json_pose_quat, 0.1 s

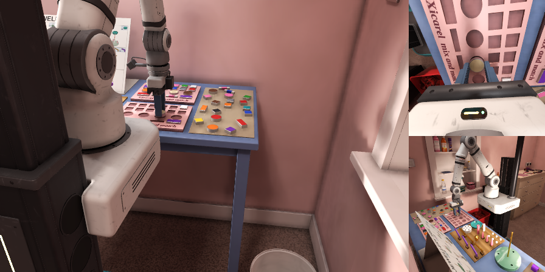R 434 -26 813, -1 0 -100, 100 7 -1, 35. Base. Camera -483 -346 1229, 87 16 -47, 20 -98 2
{"arm": {"position": [0.434, -0.026, 0.813], "rotation": [0.002, -0.681, -0.732, 0.004], "gripper": 0.035}, "base": [0.000, 0.000, 0.000]}

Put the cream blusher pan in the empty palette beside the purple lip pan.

{"arm": {"position": [0.434, -0.026, 0.809], "rotation": [0.001, -0.681, -0.732, 0.003], "gripper": 0.029}}
